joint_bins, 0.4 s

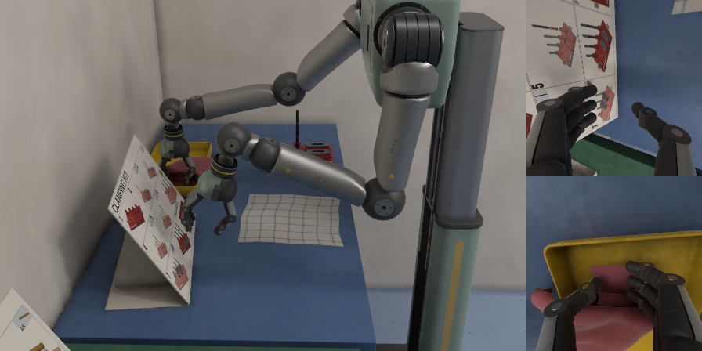R joints 40 2 1 44 -3 -83 1, 679 -256 872, 1 0 -100, 100 0 1, 34, tips 0 -26 145, 23 25 147, 0 25 147, -23 25 147. L joints 1 1 -4 116 5 -97 -1, 520 215 986, 33 -2 -94, -94 1 -33, 50, tips 0 35 145, 23 -33 147, 0 -33 147, -23 -33 147. Torso joints 904. Base. Camera 313 1427 1699, 5 -90 -43, -100 -5 -2

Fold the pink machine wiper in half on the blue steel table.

129 128 128 124 128 131 128 69 128 128 128 128 128 128 128 128 128 128 128 128 128 128 128 128 128 128 128 102 128 128 128 128 128 128 128 128 128 128 128 128 128 128 128 128
